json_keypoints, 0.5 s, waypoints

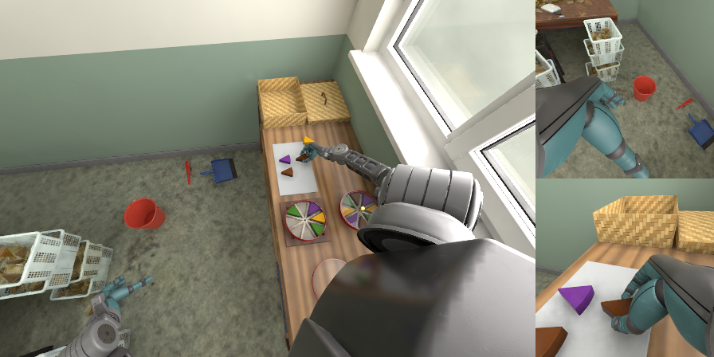R 309 -619 35, 44 39 -81, 66 -75 -1, 18, tips 15 23 125, 15 68 126, 6 43 74, -10 41 66. L 537 195 230, 9 -58 -81, -81 -52 29, 96, tips 15 12 123, 21 -106 124, 4 -106 125, -13 -107 122. Base. Camera 192 -52 910, 22 -37 -90, -86 -52 0
{"right": {"points": [256.0, -666.1, 131.1, 297.0, -604.8, 34.6, 321.7, -633.2, 34.4], "thumb": [15.2, 23.3, 125.1], "index": [15.1, 68.3, 126.3], "middle": [6.5, 43.5, 73.7], "ring": [-9.7, 40.6, 65.5]}, "left": {"points": [526.5, 265.3, 327.1, 490.3, 165.2, 246.8, 583.9, 225.2, 213.7], "thumb": [15.0, 12.0, 123.1], "index": [21.1, -105.6, 124.2], "middle": [4.0, -106.2, 125.3], "ring": [-12.6, -106.9, 121.5]}, "base": [0.0, 0.0, 0.000]}

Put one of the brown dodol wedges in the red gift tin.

{"right": {"points": [255.8, -665.4, 148.0, 301.4, -609.9, 51.2, 316.0, -626.2, 51.3], "thumb": [15.3, 31.4, 123.6], "index": [16.0, 60.6, 124.7], "middle": [6.5, 43.6, 69.0], "ring": [-9.7, 40.7, 60.8]}, "left": {"points": [526.5, 265.4, 327.1, 490.3, 165.3, 246.8, 583.9, 225.3, 213.7]}}
